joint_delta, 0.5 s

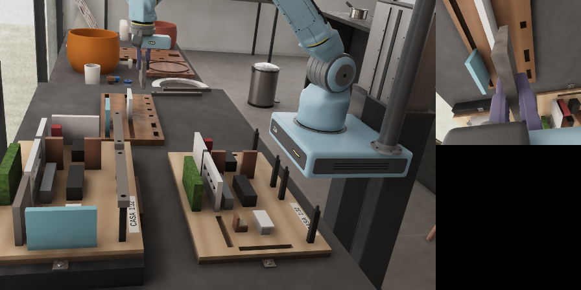R joints -13 39 -32 88 3 70 47, 614 -64 180, 0 0 -100, -100 0 0, 10. Torso joints 498. Base. Camera 719 1223 508, -24 -89 -40, -97 22 11

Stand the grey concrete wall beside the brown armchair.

R344475479556516472626496 B500500500
